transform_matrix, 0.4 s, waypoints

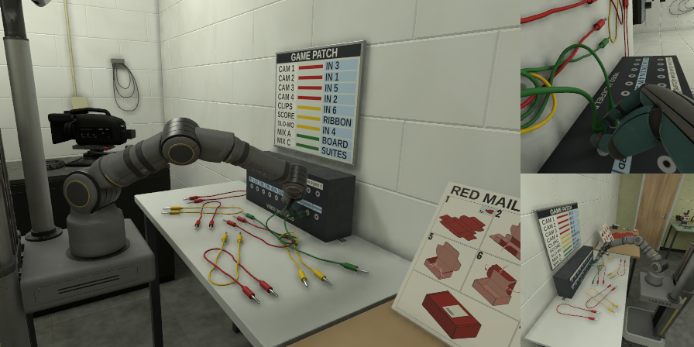R 632 -84 74, 61 3 -79, -1 100 3, 2, tips 14 30 104, 14 50 105, 6 37 53. Base. Camera -19 -925 459, 50 83 -24, 86 -51 1
matrix: -0.790 -0.011 0.613 0.632 0.007 1.000 0.028 -0.084 -0.613 0.026 -0.790 0.074; gripper: 0.002; thumb: 0.014 0.030 0.104; index: 0.014 0.050 0.105; middle: 0.006 0.037 0.053
base: 0.000 0.000 0.000

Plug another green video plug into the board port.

matrix: -0.785 -0.008 0.619 0.649 0.006 1.000 0.020 -0.089 -0.619 0.020 -0.785 0.074; gripper: 0.000; thumb: 0.020 0.072 0.072; index: 0.024 0.008 0.070
